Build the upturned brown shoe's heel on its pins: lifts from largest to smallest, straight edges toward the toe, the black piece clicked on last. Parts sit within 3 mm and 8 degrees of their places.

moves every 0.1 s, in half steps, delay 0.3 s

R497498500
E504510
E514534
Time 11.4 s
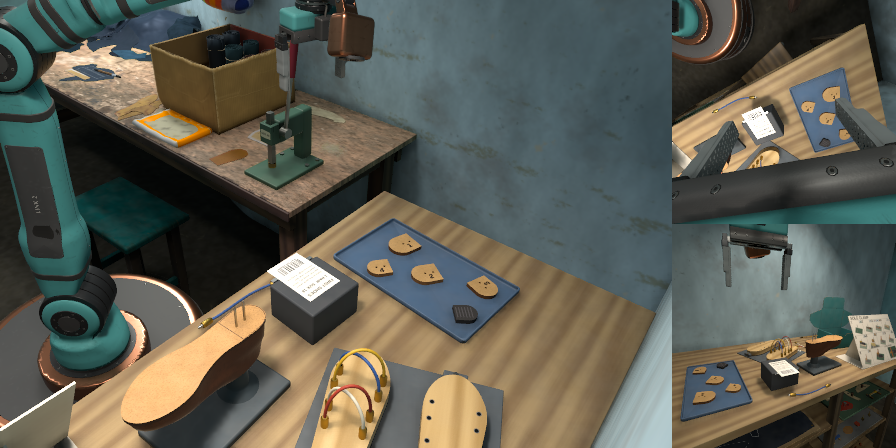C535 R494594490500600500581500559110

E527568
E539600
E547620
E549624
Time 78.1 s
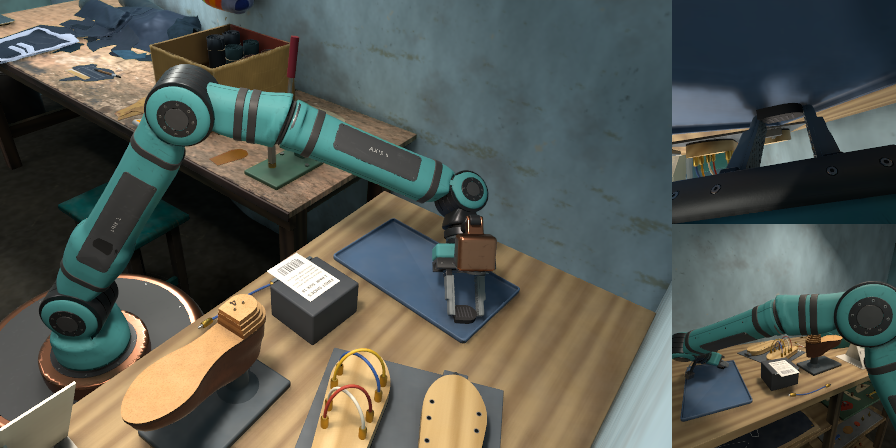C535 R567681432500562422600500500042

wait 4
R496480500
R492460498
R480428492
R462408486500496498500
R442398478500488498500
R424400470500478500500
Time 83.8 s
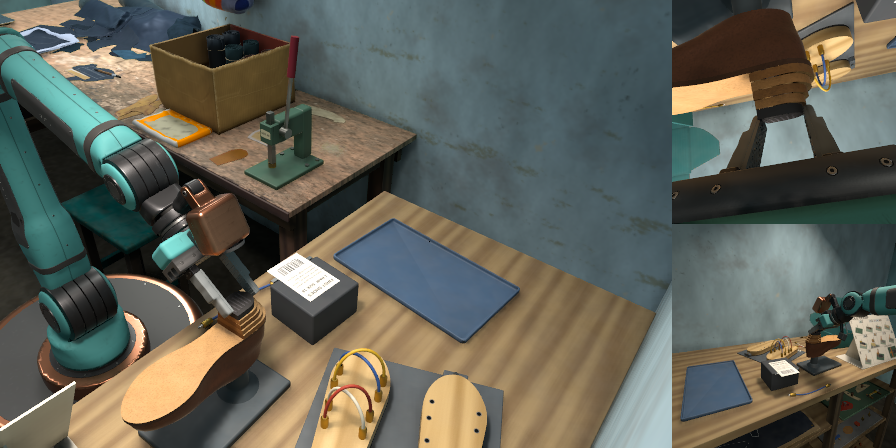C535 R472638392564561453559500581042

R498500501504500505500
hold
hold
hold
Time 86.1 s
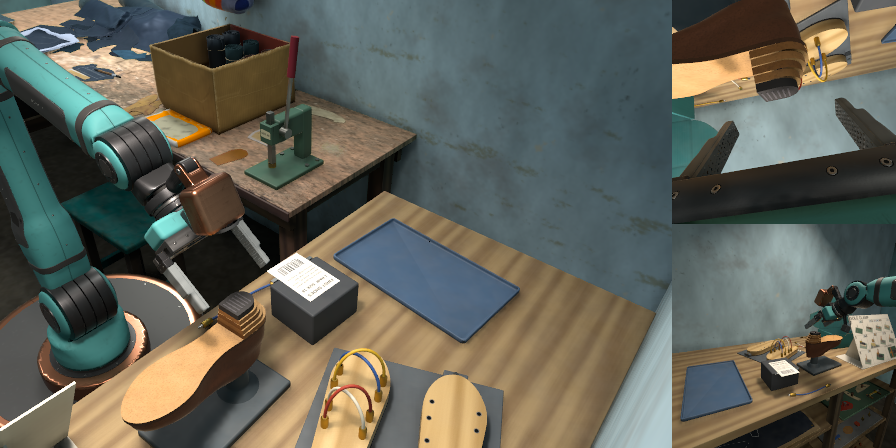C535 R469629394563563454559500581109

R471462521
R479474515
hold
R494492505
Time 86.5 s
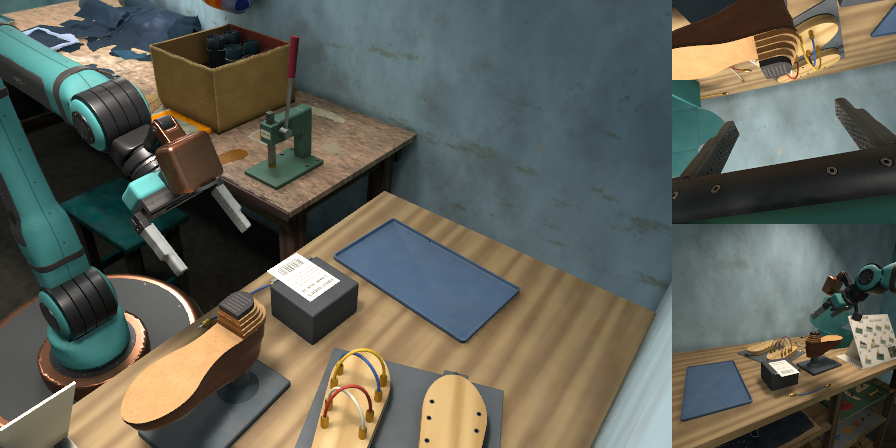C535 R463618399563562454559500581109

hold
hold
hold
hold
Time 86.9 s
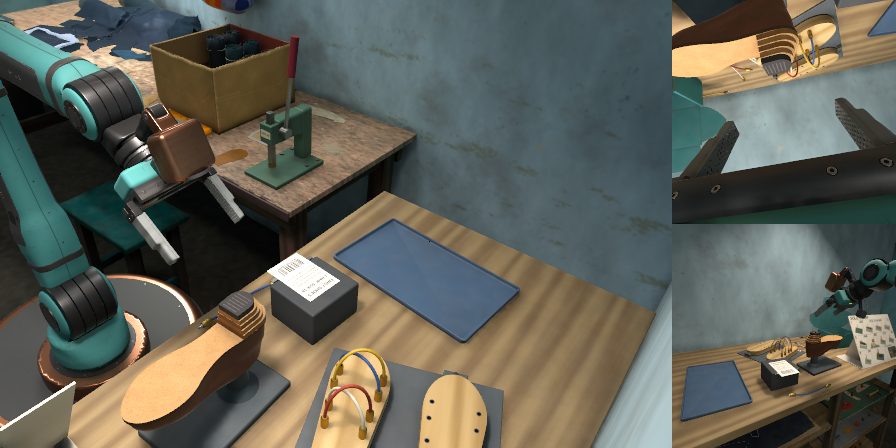C535 R461615400563562454559500581109

hold
hold
hold
hold
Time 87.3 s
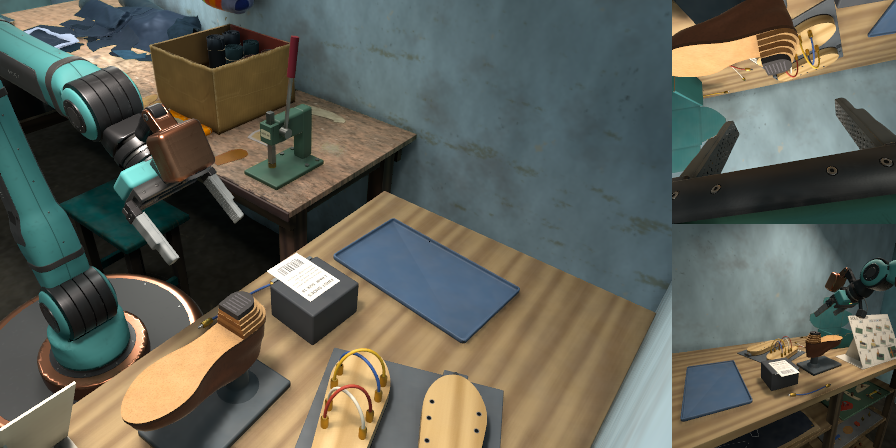C535 R461615400563562454559500581109

hold
hold
hold
hold
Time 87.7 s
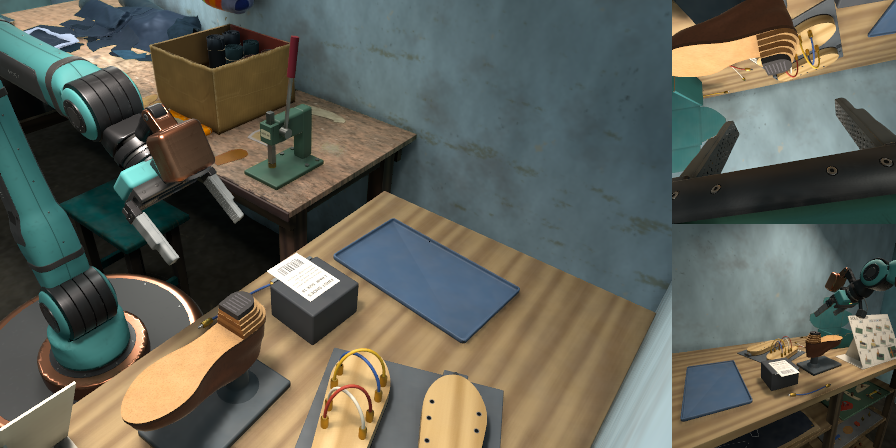C535 R461615400563562454559500581109

done
